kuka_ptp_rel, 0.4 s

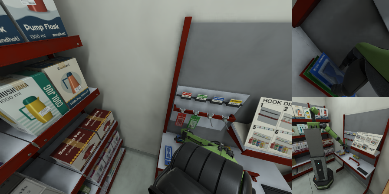R joints -20 44 56 -31 64, 205 -649 75, -24 -20 -95, 61 -79 1, 25, tips 15 19 124, 15 74 125, 6 44 65, -10 41 58. Torso joints 936. Base. Head -44 38. Camera 112 -61 924, 56 -55 -62, -70 -71 0

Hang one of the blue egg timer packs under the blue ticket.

PTP_REL {A1 -5.26, A2 1.53, A3 11.20, A4 -4.23, A5 1.28}
GRIP(9.9)
SET_middle({middle_x 0.0, middle_y 1.0, middle_z -2.4})
SET_ring({ring_x 0.0, ring_y 0.9, ring_z -1.6})
